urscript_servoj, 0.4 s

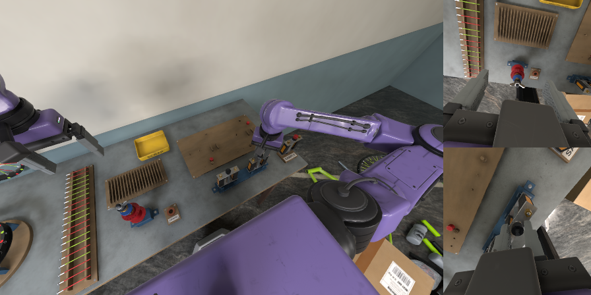R joints 63 95 118 141 -54 -107 127, 329 -317 126, 0 0 -100, -73 -69 0, 25. L joints 161 35 36 107 -11 -96 69, 443 201 312, 0 0 -100, 0 -100 0, 94. Torso joints 744. Base. Head -27 55. Camera 115 -33 621, 52 -26 -82, -45 -89 0
servoj([1.0931, 1.6646, 2.0519, 2.4568, -0.9454, -1.8679, 2.2106]) # right
rq_move(188) # right
servoj([2.8089, 0.6133, 0.6270, 1.8679, -0.1917, -1.6725, 1.1960]) # left
rq_move(0) # left
set_torso([0.744])
set_base([0.000, 0.000, 0.0000])
set_head([-0.4700, 0.9535])

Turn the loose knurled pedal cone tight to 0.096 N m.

servoj([1.1799, 1.6611, 1.9696, 2.4553, -0.9406, -1.8796, 1.1094]) # right
set_base([0.000, 0.000, 0.0002])
